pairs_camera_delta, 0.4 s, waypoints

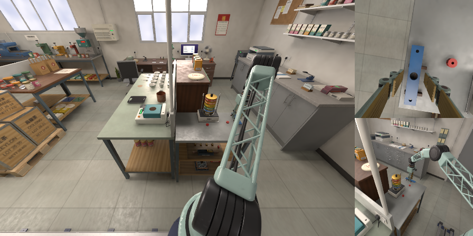R 625 -17 1234, 0 78 63, -100 1 -2, 65. Base. Camera 805, 0 -78 -63

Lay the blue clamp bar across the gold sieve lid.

position x=+0 y=+0 z=+0 rotation rx=+0.1 ry=+0.0 rz=-0.1 grip=-40
